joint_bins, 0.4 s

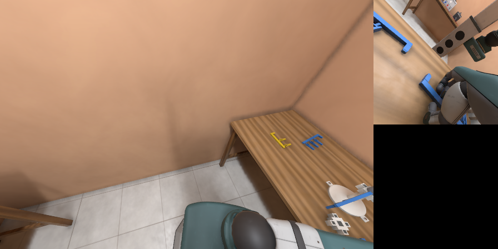R joints 95 75 37 106 165, 6 -563 -2, 16 2 -99, -13 99 0, 18, tips 17 24 106, 17 70 107, 6 44 75. Torso joints 487. Base. Head 8 46. Camera 19 183 719, 68 9 -72, 13 -99 0

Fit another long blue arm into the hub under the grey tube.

128 129 127 128 128 28 129 132 129 128 125 129 128 128 128 128 128 128 128 128 128
